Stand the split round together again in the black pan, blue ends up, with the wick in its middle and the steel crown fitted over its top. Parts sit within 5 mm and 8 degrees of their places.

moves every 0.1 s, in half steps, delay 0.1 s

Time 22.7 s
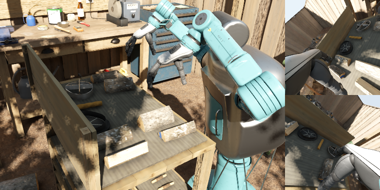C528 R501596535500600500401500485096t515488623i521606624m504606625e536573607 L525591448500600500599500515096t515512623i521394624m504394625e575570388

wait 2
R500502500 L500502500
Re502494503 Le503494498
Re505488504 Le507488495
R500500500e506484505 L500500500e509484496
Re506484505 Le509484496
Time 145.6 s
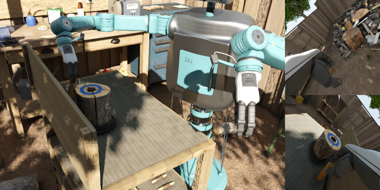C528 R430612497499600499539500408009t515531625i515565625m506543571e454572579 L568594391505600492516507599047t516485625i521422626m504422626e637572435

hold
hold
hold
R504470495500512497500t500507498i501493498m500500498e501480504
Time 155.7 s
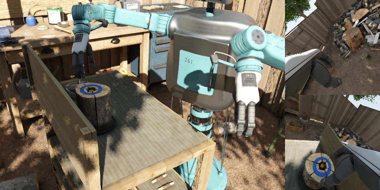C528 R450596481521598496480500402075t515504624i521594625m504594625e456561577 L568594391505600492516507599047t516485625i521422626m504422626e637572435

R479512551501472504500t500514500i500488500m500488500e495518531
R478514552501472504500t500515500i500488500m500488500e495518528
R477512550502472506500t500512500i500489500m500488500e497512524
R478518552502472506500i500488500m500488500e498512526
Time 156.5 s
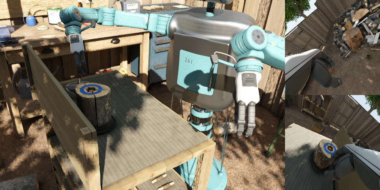C528 R442602501514599503518500402033t515523624i521572626m504572625e455566586 L568594391505600492516507599047t516485625i521422626m504422626e637572435

R480524548499472506500t500501500i500499500m500499500
R482526547498472504500t500504499i500496499m500498499
R480528545498472504500t500498500i500500501m500499500
R480532545499470506500m500499500
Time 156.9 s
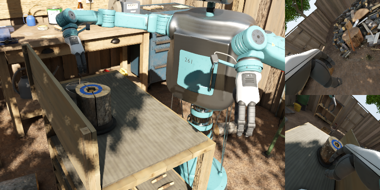C528 R437607511510599503537499407027t515527624i521568625m504570625e455569591 L568594391505600492516507599047t516485625i521422626m504422626e637572435

R482532544499470506500
R484534543498472504500
R484534543498472504500i500500499
R483536541498472504500
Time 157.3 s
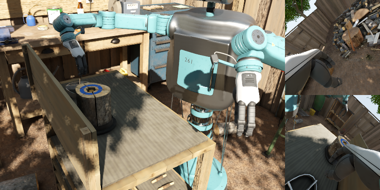C528 R434614520506600503556500417029t515525624i521569626m504570625e455572593 L568594391505600492516507599047t516485625i521422626m504422626e637572435

R483538541498472504500
R483538541498472504500
R483538541498472504500
R484538540498472504500e500504500
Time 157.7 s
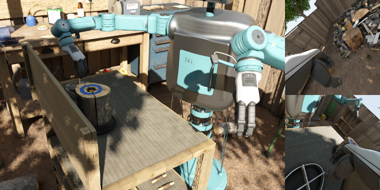C528 R430622529502600502571500430029t515525624i521569625m504570625e455575594 L568594391505600492516507599047t516485625i521422626m504422626e637572435

R484538540497474502500
R483536541497480502500
R483536539
R490524524501496502500
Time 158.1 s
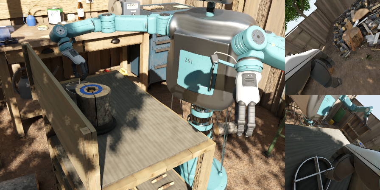C528 R427629537500600500582500442030t515525624i521569625m504570625e455577595 L568594391505600492516507599047t516485625i521422626m504422626e637572435

hold
hold
R500500500
hold
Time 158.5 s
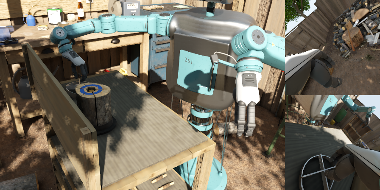C528 R426631539500600500582500443030t515525624i521569625m504570625e455578596 L568594391505600492516507599047t516485625i521422626m504422626e637572435

R500504500
R499512498497502500500
R499524498
R499532498500502500500
R500534500
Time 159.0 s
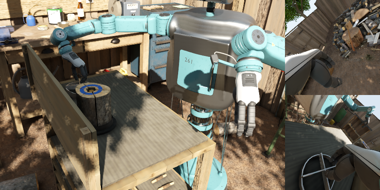C528 R426634539500600499582499443030t515525624i521569625m504570625e455579596 L568594391505600492516507599047t516485625i521422626m504422626e637572435

R500534500
R500530500
R500524500
R500514500
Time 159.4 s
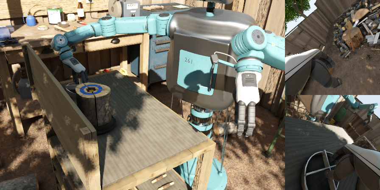C528 R426641539500600500582500442030t515525624i521569625m504570625e455581594 L568594391505600492516507599047t516485625i521422626m504422626e637572435

R500506500
hold
hold
Rt500504500i500496500m500496500
hold
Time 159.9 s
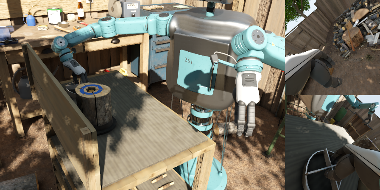C528 R426643539500600500582500442030t515525624i521569625m504570625e456582594 L568594391505600492516507599047t516485625i521422626m504422626e637572435

Rm500496500
Rt500503500i500496500m500502500
Rt500503500i500496500
Rt500503500i500496500m500502500
